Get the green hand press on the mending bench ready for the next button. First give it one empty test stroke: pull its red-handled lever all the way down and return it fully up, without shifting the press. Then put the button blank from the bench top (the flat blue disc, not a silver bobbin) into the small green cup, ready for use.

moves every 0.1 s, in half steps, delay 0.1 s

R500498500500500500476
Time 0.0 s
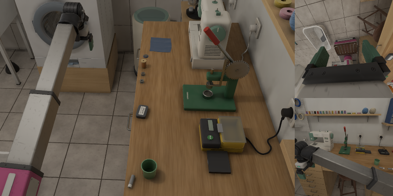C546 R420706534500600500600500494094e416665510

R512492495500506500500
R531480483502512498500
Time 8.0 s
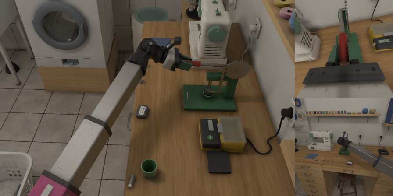C546 R544692484591540495495500400024e487682466

R510436500502500540500
R514436501502500540500
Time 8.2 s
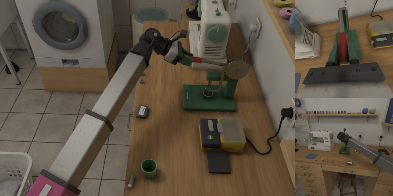C546 R545686484585553496495500400024e490671466

R520436501502500540500
R524436501502500540500
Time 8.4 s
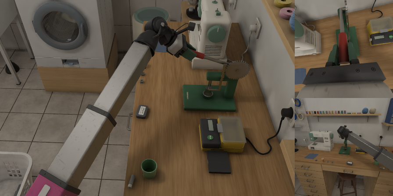C546 R546679484576565496495500400024e495659466

R530438499502500540500
R534440500502500540500
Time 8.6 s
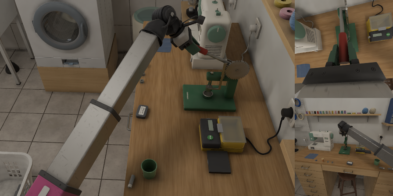C546 R549673484566575497495500400024e502648466

R538444500502500540500
R540448500502500540500
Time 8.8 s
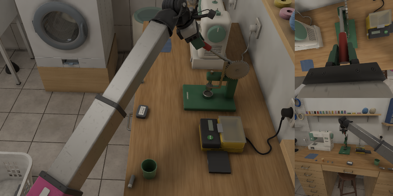C546 R553667484554584497495500400024e511638466

R534458500501500532500
R526470501501500522500
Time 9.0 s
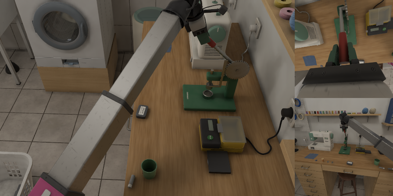C546 R557662484541591498494500400024e520630467

R512486501
R504494502500500502500
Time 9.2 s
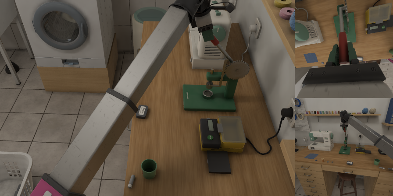C546 R559660483535594498494500400024e527625467

hold
hold
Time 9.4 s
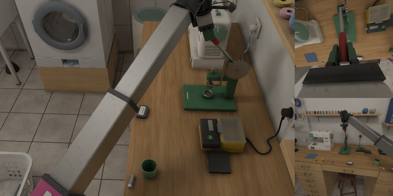C546 R559659483534594498494500400024e528624467

R500498502500500498536
hold
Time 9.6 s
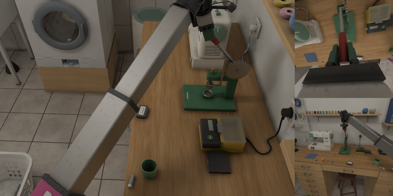C546 R559659483534594498494500400024e528624467

hold
hold
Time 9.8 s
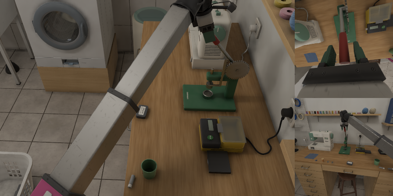C546 R559659484535594498494500400060e528624467

hold
hold
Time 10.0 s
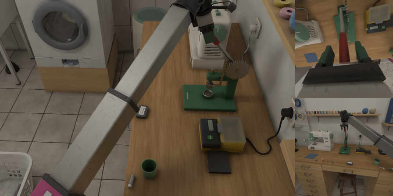C546 R559659484535594498494500400060e528624467

hold
hold
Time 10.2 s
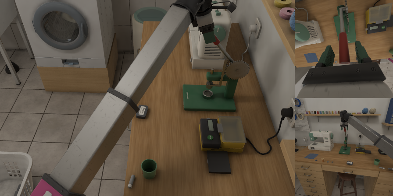C546 R559659484535594498494500400060e528625467

R470494501
R440492505
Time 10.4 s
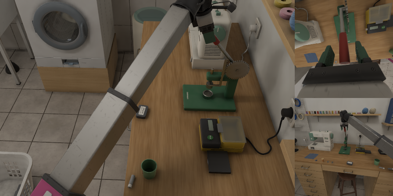C546 R559659484535594498494500400060e528625467

R407492512
R393498521
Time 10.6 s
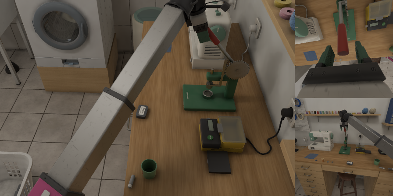C546 R552659484535594498494500400060e523624467

R388510535500500504500
R396526549500500508500
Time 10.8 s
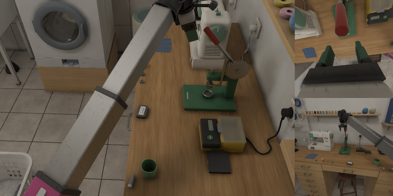C546 R541659487535594498494500400060e513624468

R411544564499500512500
R425554575501500512500
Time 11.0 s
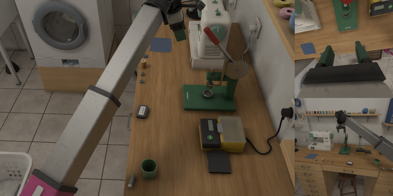C546 R531662492532595498494500400060e505626472

R440564581501500512500
R450568584501500512500
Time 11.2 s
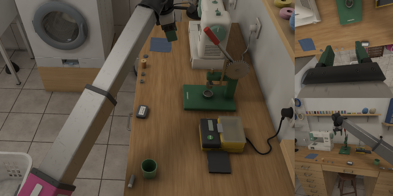C546 R524668500528596499494500400060e499631479

R456570586499500512500
R456570586501500512500
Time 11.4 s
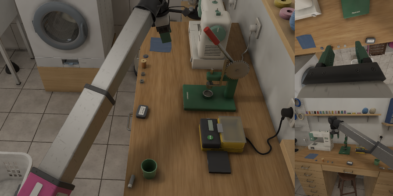C546 R519676508524597499494500400060e496636487

R456572584501498512500
R456572584501498512500
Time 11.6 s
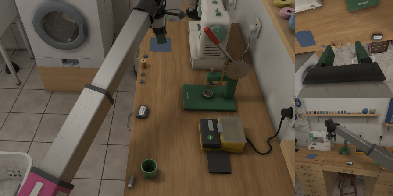C546 R515683517520598499494500400060e495643495

R458570584501500512500
R458570586501500512500
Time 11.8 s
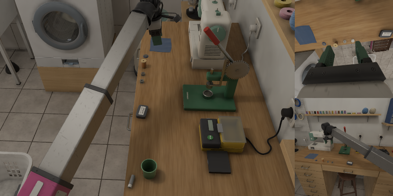C546 R511691526516599499495500400060e492649503

R456570584501500512500
R458574584499500512500
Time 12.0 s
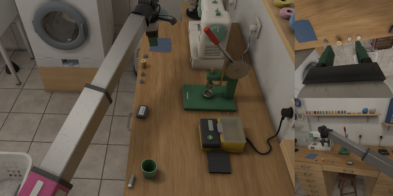C546 R506698535512599500495500400060e491655511

R464574582499500512500
R466578583501500512500
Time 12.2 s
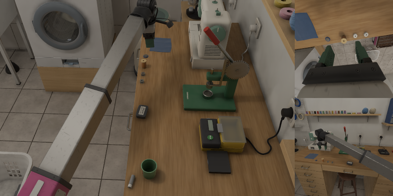C546 R502706543508600499495500400060e489662519

R472580581501500512500
R477582577502500510500
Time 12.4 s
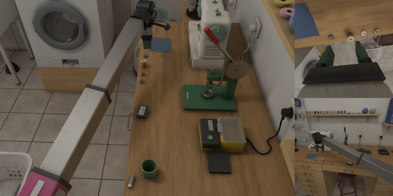C546 R499714551504600500494500400060e488669527

R485576567
R490566554
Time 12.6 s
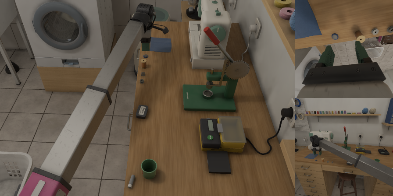C546 R497723559500600500495500400060e487677535

R496550540
R499536528
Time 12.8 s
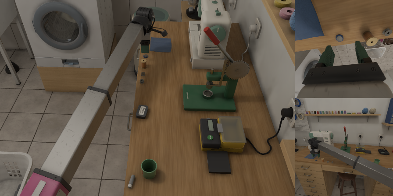C546 R496729564500600500495500400060e487684540

R499520516
hold
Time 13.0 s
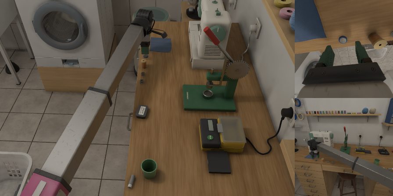C546 R496733567500600500495500400060e487688543

hold
hold
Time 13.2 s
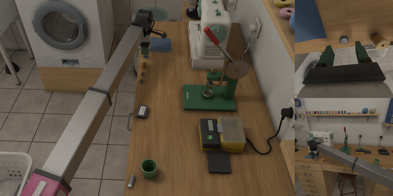C546 R496733567500600500495500400060e487689544

hold
hold
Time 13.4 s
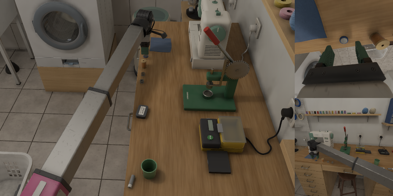C546 R496733567500600500495500400060e487689544

hold
R502498498
hold
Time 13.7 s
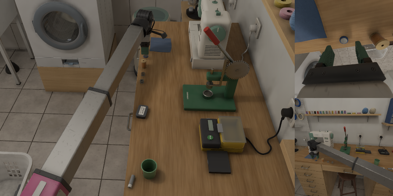C546 R496733567500600500495500400060e487688544

R502498498
hold
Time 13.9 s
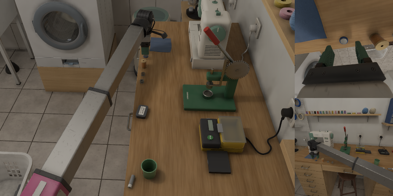C546 R497733567500600500495500400060e487689544

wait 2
R500524500
R500550502
